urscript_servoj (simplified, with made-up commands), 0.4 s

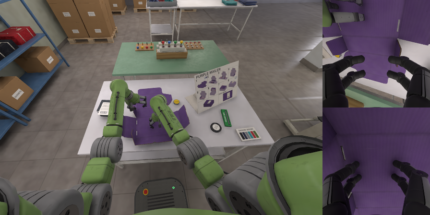R joints -20 -4 64 32 36 -111 -35, 513 -44 17, 1 0 -100, -1 100 0, 77, tips 19 -46 147, 18 46 146, -18 46 146, -18 -46 146. L joints -5 9 53 43 52 -111 -48, 625 79 115, 22 -30 -93, 7 96 -29, 47, tips 19 32 131, 18 -32 131, -18 -32 130, -18 32 131. Torso joints 708. Base. Head -7 53. Camera 101 -10 767, 60 -7 -80, -12 -99 0
right: servoj([-0.3416, -0.0688, 1.1128, 0.5627, 0.6318, -1.9459, -0.6060])
right: rq_move(100)
right: set_thumb([0.019, -0.046, 0.147])
right: set_index([0.018, 0.046, 0.146])
right: set_middle([-0.018, 0.046, 0.146])
right: set_ring([-0.018, -0.046, 0.146])
left: servoj([-0.0895, 0.1547, 0.9300, 0.7578, 0.9081, -1.9375, -0.8451])
left: rq_move(159)
left: set_thumb([0.019, 0.032, 0.131])
left: set_index([0.018, -0.032, 0.131])
left: set_middle([-0.018, -0.032, 0.130])
left: set_ring([-0.018, 0.032, 0.131])
set_torso([0.708])
set_base([0.000, 0.000, 0.0000])
set_head([-0.1234, 0.9262])

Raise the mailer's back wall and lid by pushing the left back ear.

right: servoj([-0.3448, -0.0527, 1.0683, 0.5505, 0.6127, -1.9072, -0.6163])
right: rq_move(78)
right: set_thumb([0.018, -0.046, 0.147])
right: set_index([0.018, 0.057, 0.147])
right: set_middle([-0.018, 0.045, 0.146])
right: set_ring([-0.018, -0.043, 0.148])
left: servoj([-0.0807, 0.4101, 0.6084, 0.6580, 0.7326, -1.5382, -1.1209])
left: rq_move(158)
left: set_index([0.018, -0.032, 0.130])
set_torso([0.707])
set_base([0.000, 0.000, 0.0002])
